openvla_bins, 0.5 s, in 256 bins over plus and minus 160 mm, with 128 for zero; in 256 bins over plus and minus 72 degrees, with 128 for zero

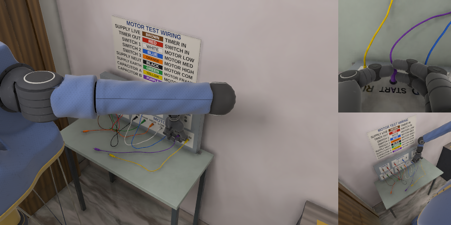R 37 155 1603, 5 70 71, -85 -34 40, 0, tips 0 -13 160, 15 4 159, -15 12 162. Camera 1178, 3 -79 -61

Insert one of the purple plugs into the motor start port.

131 125 132 128 128 128 0 128 128 128 128 128 128 128 128 128
